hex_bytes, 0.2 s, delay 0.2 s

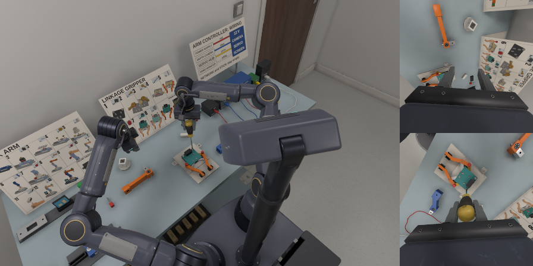R -98 809 721, 0 100 -3, -100 0 8, 33. L -321 752 599, -2 90 43, -48 -39 79, 55. Base. Camera 1007, -5 76 65, 100 6 0

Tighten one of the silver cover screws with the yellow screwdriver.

8068027FE8008037B8FFC8008008008008008007F1800800800
